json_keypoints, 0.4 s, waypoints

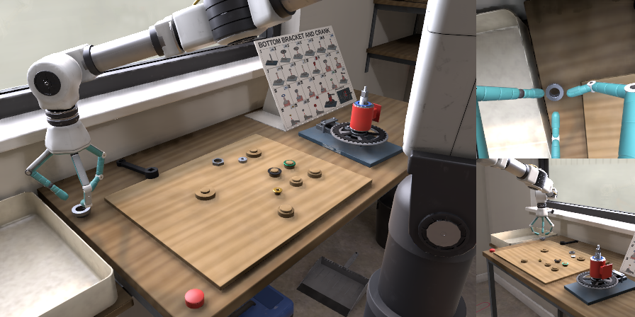R 673 -113 21, 0 0 -100, -89 -46 0, 46, tips 0 -30 167, 26 14 167, -26 15 167. Base. Camera 72 459 532, 33 -82 -46, -93 -38 0
{"arm": {"points": [673.6, -112.7, 141.0, 702.8, -97.2, 20.9, 644.0, -128.0, 21.0], "thumb": [0.0, -29.5, 167.1], "index": [25.7, 14.3, 167.1], "middle": [-25.8, 15.1, 167.1]}, "base": [0.0, 0.0, 0.000]}

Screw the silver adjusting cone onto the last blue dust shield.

{"arm": {"points": [676.8, -113.0, 107.3, 705.9, -97.5, -12.7, 647.1, -128.3, -12.6], "thumb": [0.0, -28.9, 166.6], "index": [24.9, 13.7, 167.0], "middle": [-25.9, 14.8, 167.0]}}
